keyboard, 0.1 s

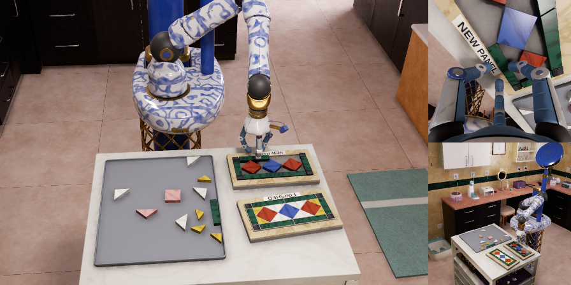R 154 1133 1431, 2 100 0, -81 1 -59, 34, tips 0 -25 146, 22 13 147, -21 12 146. Base. Camera 2001, 1 61 79, 100 -1 0

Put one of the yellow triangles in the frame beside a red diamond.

> a3 r4 s4 q1 x1 thumb 0 1 0 index -1 -1 0 middle 1 -1 0
